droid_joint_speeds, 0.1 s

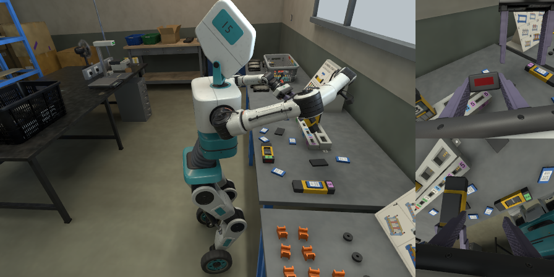R joints 115 26 -108 69 -36 87 98, 490 -71 1063, -26 45 -86, -86 -52 -1, 83. L joints 70 51 -62 122 -114 46 26, 525 37 1053, 56 -69 -46, -75 -66 9, 59. Torso joints 327. Base. Camera -91 -1031 1595, 7 85 -53, 99 -12 -6

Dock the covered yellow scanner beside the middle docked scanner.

[0.19, 0.54, -0.21, 1.22, -0.48, -0.43, 0.18, 0.56, 0.73, -0.85, -0.18, -1.22, 0.35, 1.31, 0.31, 0.62, 0.001, 0.000, 0.000, 0.00]
